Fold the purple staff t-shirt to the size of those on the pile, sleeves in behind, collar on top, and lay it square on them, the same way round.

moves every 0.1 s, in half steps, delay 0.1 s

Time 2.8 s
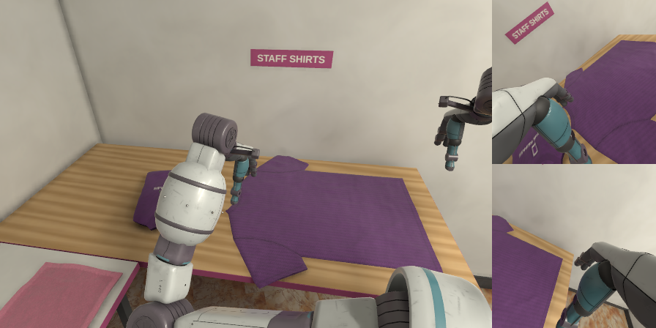C533 R639614434500600501535499594119t521486652i530630654m506630655e730582355 L493637430500600500465500406119t521513652i530370654m506370654e449667339

hold
R499502499t500503501i500497501m500496500 L501500499t500497501i500503501m500504500
R499504496t500507501i500493501m500493500 L502502496t500493501i500507501m500507500
R499508490t500510501i500490501m500490500 L504504493t500490501i500510501m500510500
R499514484500498500500t500510500i500490500m500490500 L508508488500498500500t500490500i500510500m500510500
R498522477500496500500t500510500i500491500m500489500 L511510482500496500500t500490500i500509500m500511500e499510484
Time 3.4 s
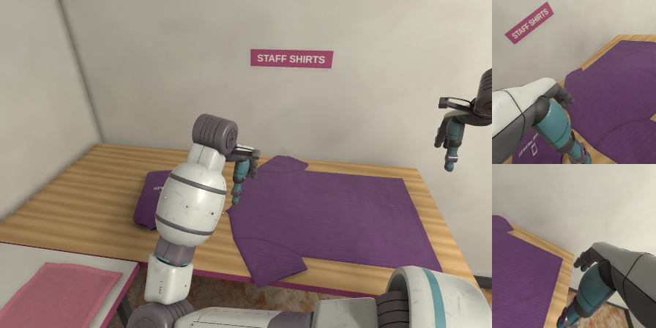C533 R639615433500600501535499594108t521494653i530622655m506623654e730582354 L494637429500600500465500406108t522506653i530378655m506377654e449667338

R497528473t500510500i500490500m500489500 L512514478500496500500t500490500i500510500m500511500e494506470
R497534467500496500500t500511500i500490500m500489500 L517520474500496500500t500489500i500510500m500511500e495506469
R494540462500494500500t500511500i500490500m500490500 L518524470500496500500t500489500i500510500m500511500e501518472
R493550457497494500500t500511500i500490500m500490500 L520530468500494500500t500489500i500510500m500511500e504522469
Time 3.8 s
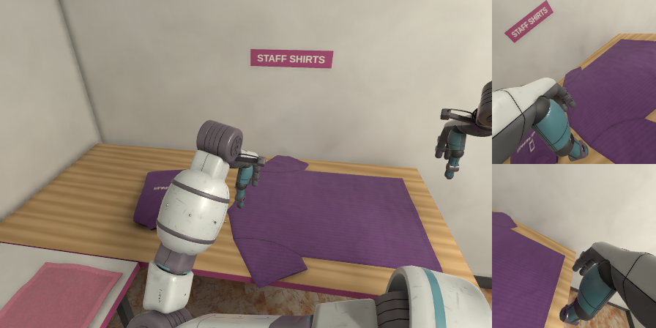C533 R638621427500600501532499595078t522508653i530607655m506607654e734586353 L497641424500600501468501405078t522491653i530393655m506393654e449670332

R494556456497494500500t500510500i500490500m500489500 L520534465500494500500t500490500i500511500m500511500e500518456
R494562456499494501500t500510500i500489500m500489500 L520538465499494499500t500491500i500505500m500505500e500516453
R496566457500494500500t500509500i500489500m500489500 L520542465499494499500t500498500i500504500m500505500
R494566462500494500500t500508500i500494500m500495500 L518542470500492500500t500498500i500503500
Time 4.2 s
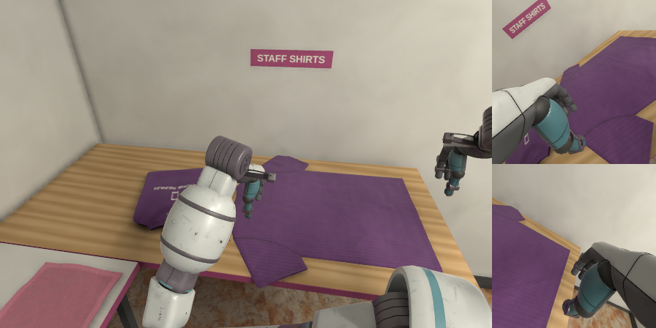C533 R637633418500600501528499596052t521521653i530594655m506593655e738591352 L500648417500600501472501404056t522480653i530403655m506404654e449675324

R494570464497494500500t500502500i500496500m500497500 L517546471500492500500m500501500
R496570466497494500500t500503500 L515546475500494500500t500487498i500510498m500504499
R497572467497494500500i500497499m500498499 L514548476497494500500t500498500i500501500m500501500
R497572470500492500500t500508498i500494498m500496499 L512550478497494500500
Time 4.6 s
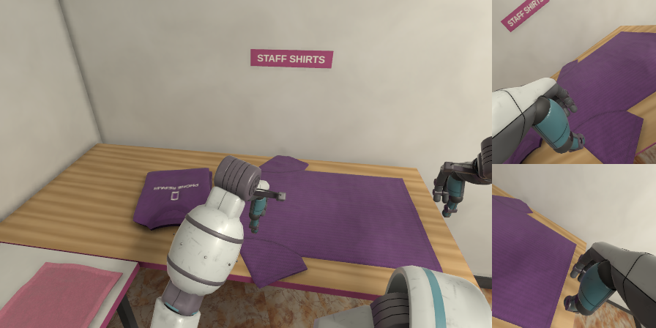C533 R636647411500600500524500597042t521526653i530588655m506589654e740599352 L504657411500600501477501403043t522473653i530411654m506408654e452682316

R497572473500492500500t500501500i500501500m500499500e513534499 L511550479500494500500
R498574474500494500500m500501501 L511552482500494500500m500499500
R499574479499496501500 L508554485500496500500
R499574482 L506554486
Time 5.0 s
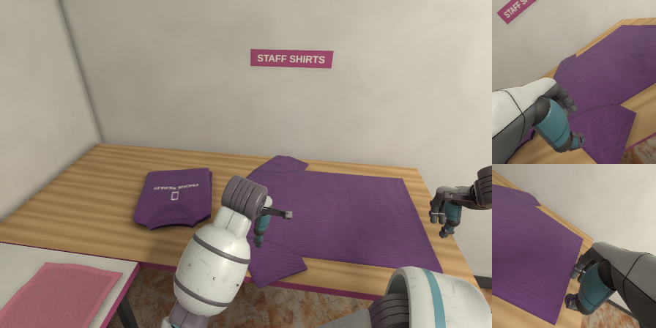C533 R635662406500600500519500598039t521529653i530588655m506588654e743607352 L506668407500600500482500402049t521477653i530407655m506407654e456690308

R501574483500498500500 L506554489
R501568486 L505550490
R499560490 L502546493
R499548493 L502538496
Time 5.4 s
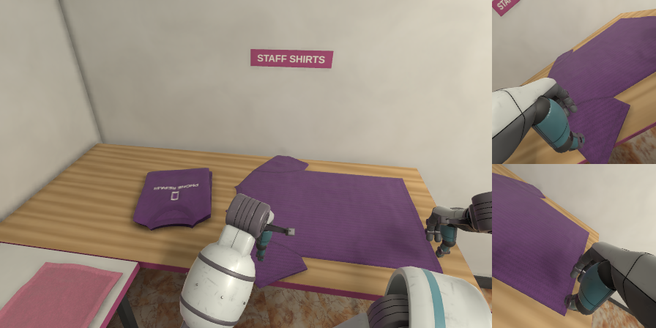C533 R635675403500600500518500598040t521528653i530588655m506588655e743614352 L507677405500600500482500402050t521477653i530407655m506407654e459695302

R500540494e499518501 L500532497
R500528497 L500522497
R500518497 L500514497
R499510499 L501508499
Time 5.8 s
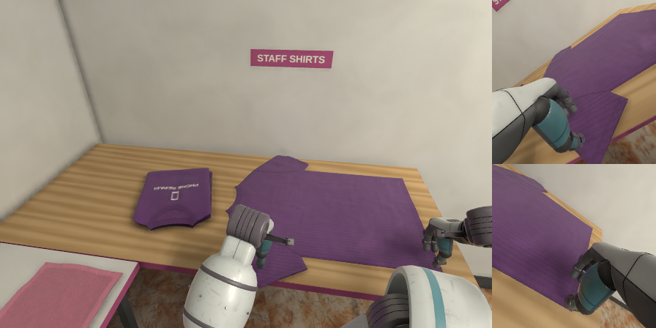C533 R635684402500600500518500598040t521528653i530588655m506588655e743619353 L507684404500600500482500402050t521477653i530407655m506407654e462698296

R500504500
hold
hold
L500500500
R500502500 L500504500
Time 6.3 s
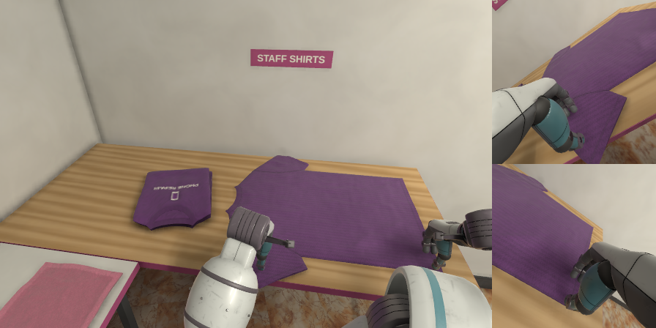C533 R635685402500600500518500598040t521528653i530588655m506588655e743619353 L507685404500600500482500402050t521477653i530407655m506407654e462698295

R500506500 L499508501
R501514501 L499512501
R500518503 L500516500
R500518503 L500518500
